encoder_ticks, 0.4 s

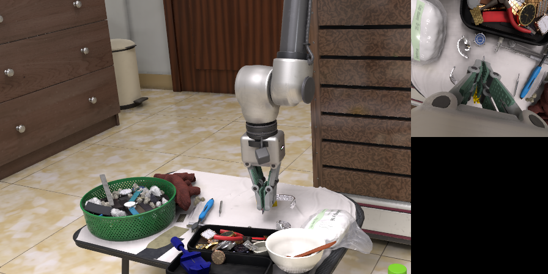R joints 4 101 62 0 17 -12, 809 -187 54, -1 0 -100, 14 -99 0, 3. Camera 1797 308 572, -80 -51 -32, -51 85 -9
2093,3197,2755,2051,2243,1906,3

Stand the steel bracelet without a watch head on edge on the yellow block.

2131,3174,2803,2048,2273,1930,0
